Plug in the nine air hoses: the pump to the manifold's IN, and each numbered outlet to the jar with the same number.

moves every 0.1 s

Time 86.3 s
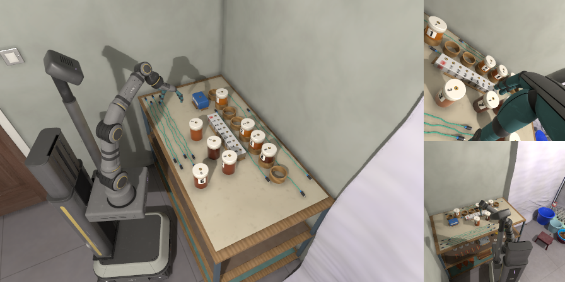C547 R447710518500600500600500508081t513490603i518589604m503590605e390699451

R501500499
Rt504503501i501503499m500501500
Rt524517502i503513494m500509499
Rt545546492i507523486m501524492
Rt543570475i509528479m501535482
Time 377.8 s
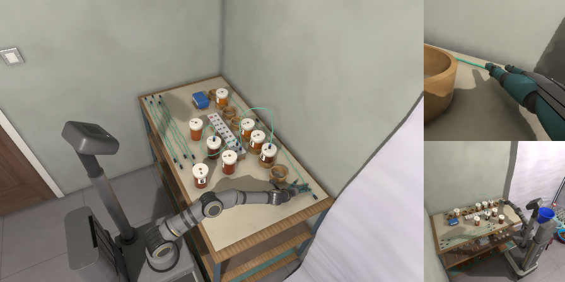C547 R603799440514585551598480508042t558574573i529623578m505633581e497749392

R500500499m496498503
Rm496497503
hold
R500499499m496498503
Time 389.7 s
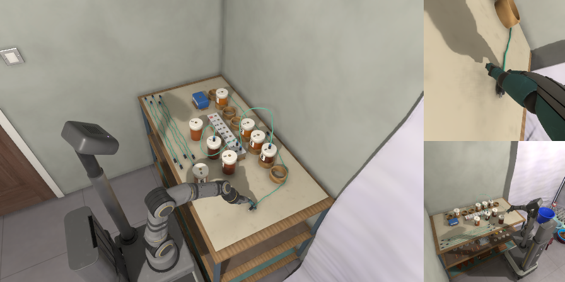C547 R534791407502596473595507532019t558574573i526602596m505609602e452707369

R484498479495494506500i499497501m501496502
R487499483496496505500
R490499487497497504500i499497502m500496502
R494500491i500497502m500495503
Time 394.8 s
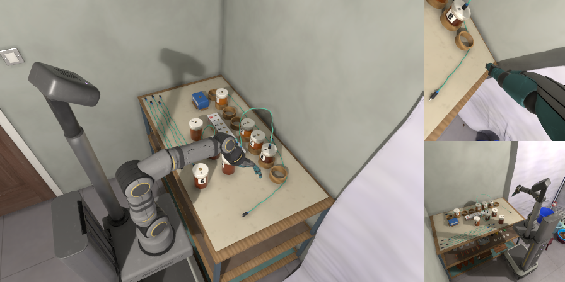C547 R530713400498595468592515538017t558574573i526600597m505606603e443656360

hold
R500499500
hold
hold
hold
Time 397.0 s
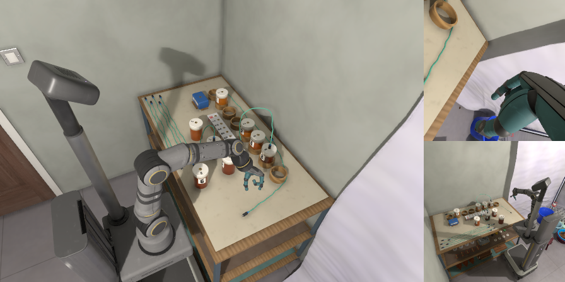C547 R541729398493592460599511509023t513515605i513565606m505536562e455658371

R518539495492521496500t500502499i500496499
R515538496492520496500t501515496i502484496m500500498
R512538496492521497500t500501500i500498500m500500501
R509538497492520498500t501512497i501487497m500500499
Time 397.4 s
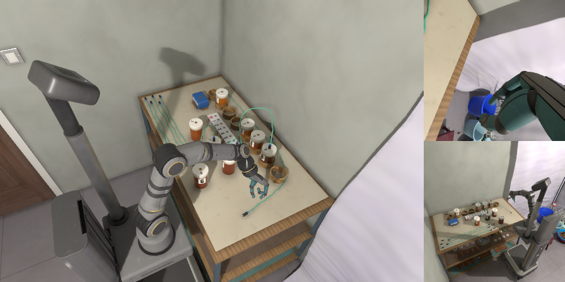C547 R546742396486588454598507483006t513526603i514553604m505536561e466663382

R506538498492520499500t499494502i498505502m500500501
R504538500492520499500i499504501
R502538502492521499500
R500538504492521500500
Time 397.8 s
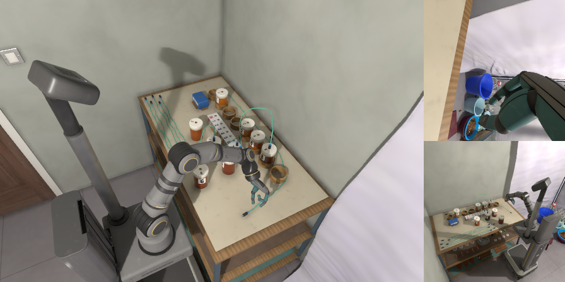C547 R547755396475583451591503459013t513521605i513557605m505536562e476674393

R497538506492521500500t500499500
R495537508492520501500
R493538510492520502500
R492538512492520503500
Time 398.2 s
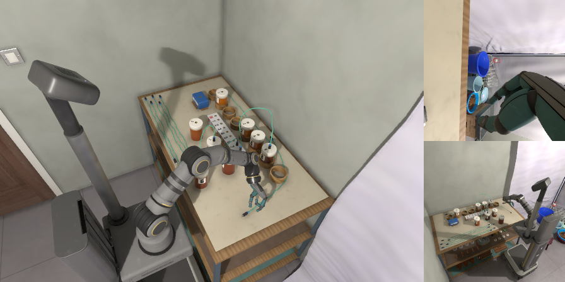C547 R546768399462578450578498438014t512521605i513558605m505536562e485689401

R491537513493519503500
R491534513494517502500
R492529511496514502500
R494524509497511502500
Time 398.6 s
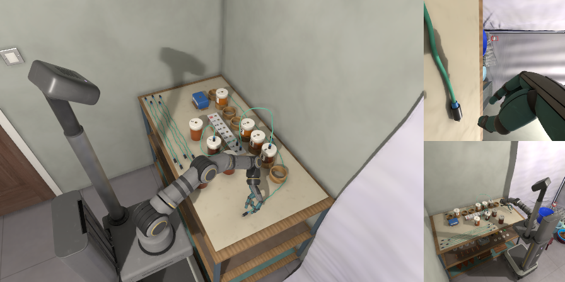C547 R542780403450573454563495423014t512521605i513558605m505536562e491707405

R496516506498507501500
R498509502e506516498
hold
hold
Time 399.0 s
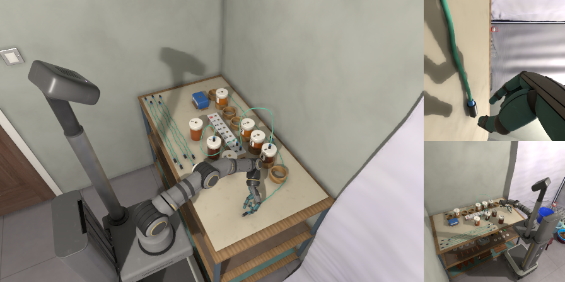C547 R541784405446572456558494419014t512521605i513558605m505536562e493715405

hold
hold
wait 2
R500499499
hold
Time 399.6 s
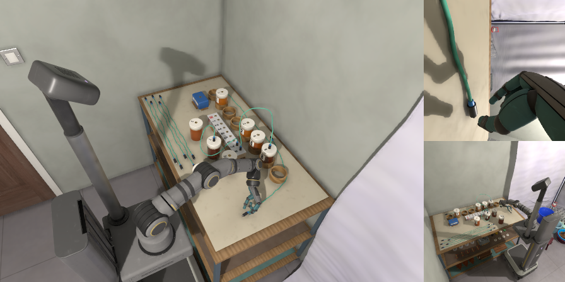C547 R541784405446572456558494419014t512521605i513558605m505536562e493714405

hold
R500499499
hold
hold
R499507500
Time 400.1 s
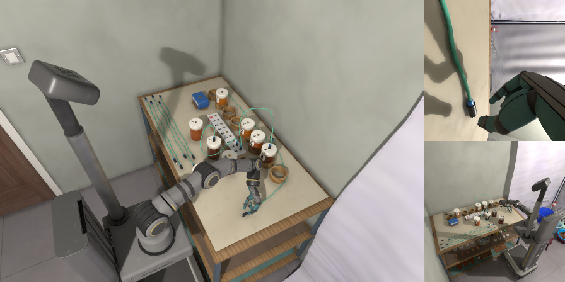C547 R541784405446572456558494419014t512521605i513558605m505536562e493714405

R498515500
R497518500
R499515500
R500510500
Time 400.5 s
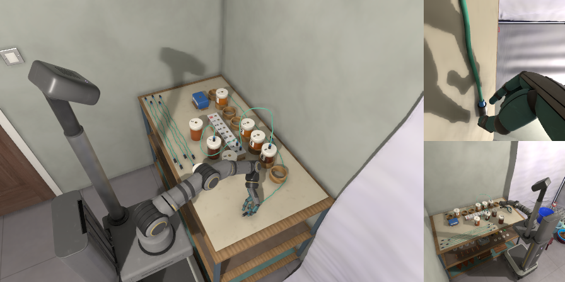C547 R540789405446572456558494419014t512521605i513558605m505536562e493718405

R500508499e504506495
R500505499e502502495
hold
hold
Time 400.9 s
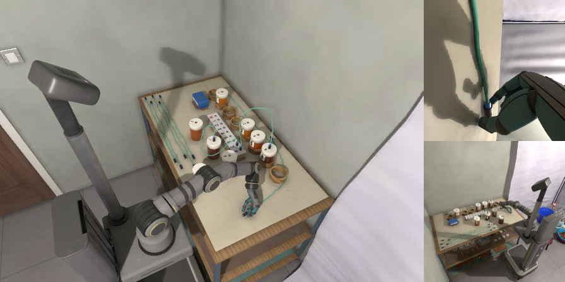C547 R540791405446572456558494419014t511521605i513558605m505536562e494719404

Rt502504500i500497500
Rt502506500i500495500
Ri500495500
Rt502506500i500495500
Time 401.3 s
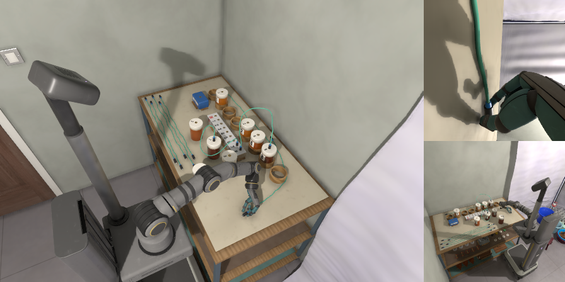C547 R540791405446572456558494419009t511523605i513553605m505536562e494719404

Rt502506500i500495500
Rt502507500i500495500
Rt502507500i501494500
Ri500498500
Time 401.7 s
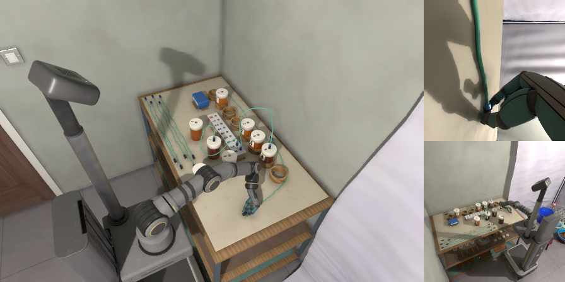C547 R540791405446572456558494419004t510526606i513550606m505536562e494719404

Rt503512496i502490496m500500499
Rt504521491i503481491m500500497
Rt505528487i505475487
Rt504526488m500500497
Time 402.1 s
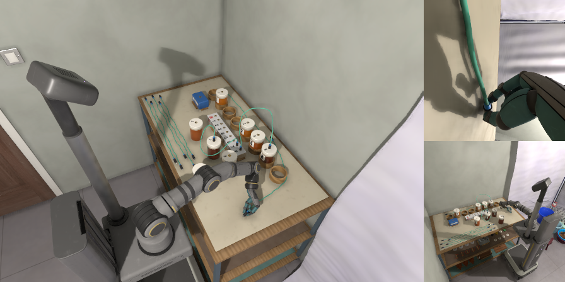C547 R540790405446572456558493419000t508531604i518548606m505537560e494719404

Rt506524489m500500497
R500503500
Rt511524490m500500497
hold
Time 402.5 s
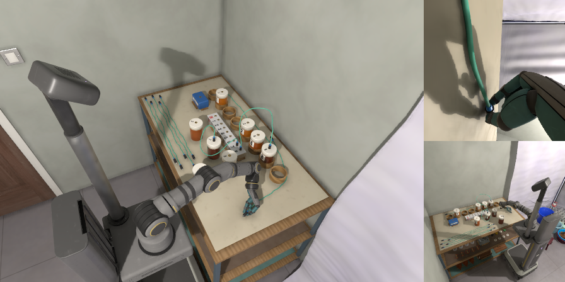C547 R540791405446572456558493419000t506530603i514548605m505537556e494720404

hold
Rm500500498
hold
hold
Ri504475487m500501498
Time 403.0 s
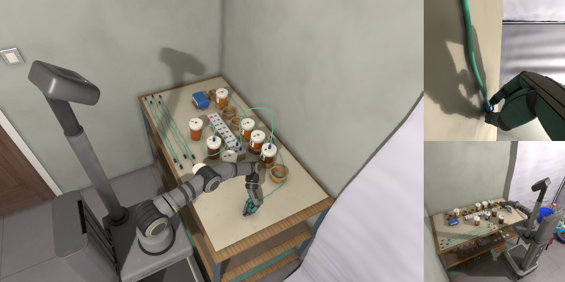C547 R540791405446572456558493419000t506530604i514548605m506537554e494720404

hold
hold
hold
R500501500t507519493i502481491
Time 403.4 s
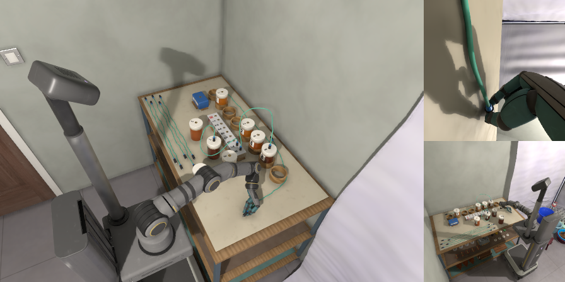C547 R540791405446572455558493419000t506530604i514548605m505538553e494720404

R500499500t503507499i501493498
R500499500t500499500i499500500
R501499500t500498500i498501500
R501497499t500498500i499502500
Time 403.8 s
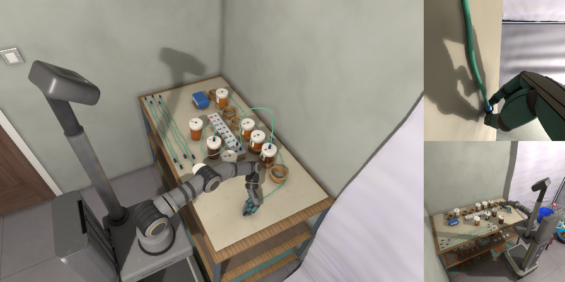C547 R540791405446572456558494419004t506527604i514550606m505538553e494719404

R500493499t501498499i500502499
R500486499t502495500i500506500m500500502
R500480500t504493500i499508499m500499505
R500482499t505494501i499506500m500498506
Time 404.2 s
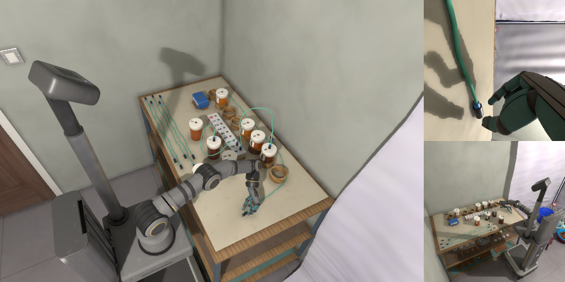C547 R540786405446572456558494419012t508522604i514556605m505537556e494716403

R499488499i499503500m500499506
Rt503499500m500500505
Rt502500500
hold
Rm500500501
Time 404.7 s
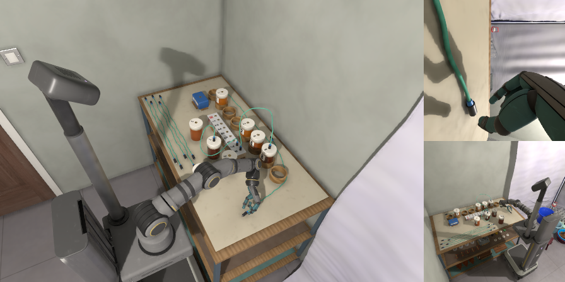C547 R540784405446572456558494419014t512520604i513558605m506536562e494713403

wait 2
R500498500500497500500
R499496500500494500500
R498498500500492500500
R498502500501493500500
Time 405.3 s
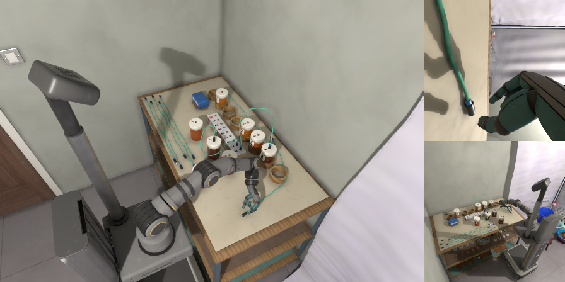C547 R540783405449572453563494422014t512520604i513558605m506536562e493710404

hold
hold
R500500500500500500500
hold
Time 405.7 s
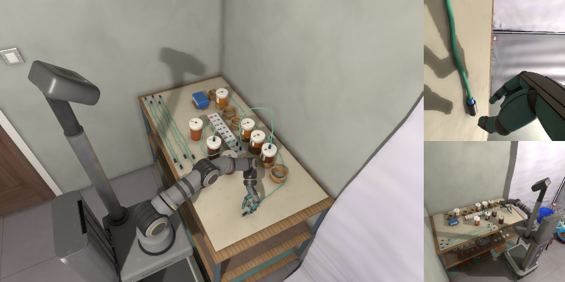C547 R540784405450572451565494425014t512520604i513558605m506536562e492709404

hold
R500508499
R500515499500499500500
R500518499
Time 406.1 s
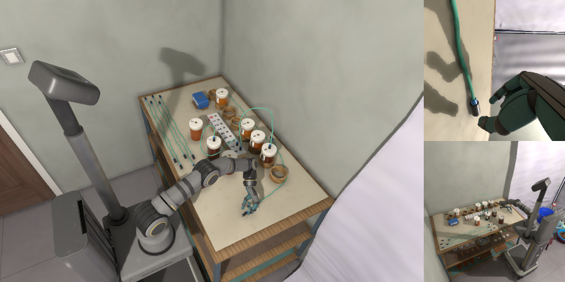C547 R540786405450572451565494425014t512520604i513558605m506536562e493711404

R500515500
R500511500
R500509499
hold
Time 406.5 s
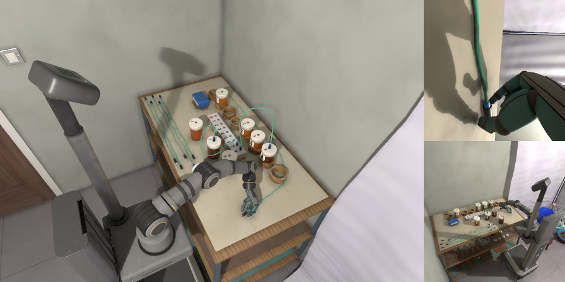C547 R540791405451572451566494425014t512520604i513558605m506536562e493714405

hold
Rt502500500
Rt502502500i499497500
Rt502505500i500495500
Rt502504500i500495500
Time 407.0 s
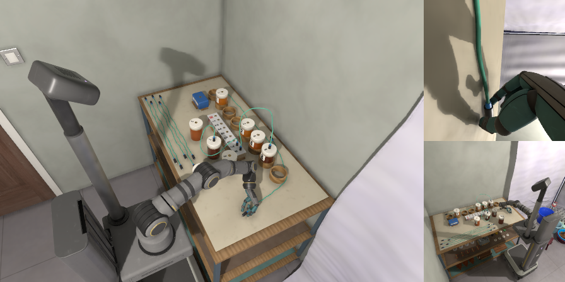C547 R540791406451572451566494425012t511521604i513555605m506536562e493715404

R500502498t502505500i500494500
Rt502505500i500495500
Ri500494500
Rt503506500i501494500
